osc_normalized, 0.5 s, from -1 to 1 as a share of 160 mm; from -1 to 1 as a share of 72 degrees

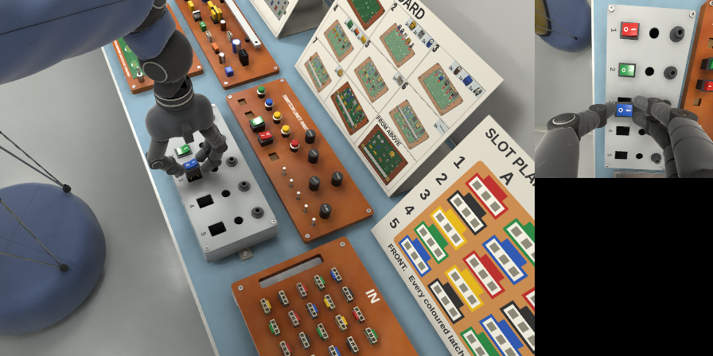R 532 -555 86, 0 1 -100, 99 -12 0, 27, tips 0 -25 176, 15 24 178, -15 25 178. Base. Camera 393 -1055 779, 30 48 -83, 85 -52 1

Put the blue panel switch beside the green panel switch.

[0.007, -0.012, -0.064, 0.136, -0.017, -0.036, 0.84, 0.000, 0.000, 0.000, 0.000, 0.000, 0.000, 0.000, 0.000, 0.000, 0.000, 0.001, 0.000]
